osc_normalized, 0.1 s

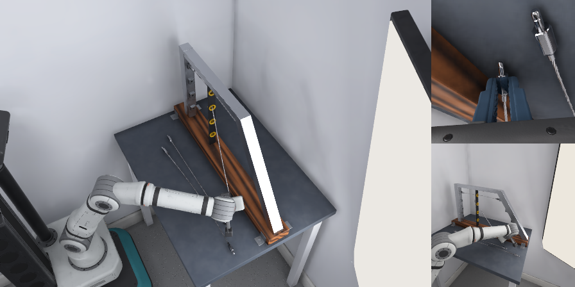R 611 -244 22, 41 44 -80, -89 40 -24, 12. Base. Camera 194 -910 1322, 30 56 -77, 88 -48 -1

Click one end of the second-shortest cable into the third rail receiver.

[0.004, 0.000, 0.039, -0.031, -0.060, -0.054, 0.99, 0.000, 0.000, 0.000]
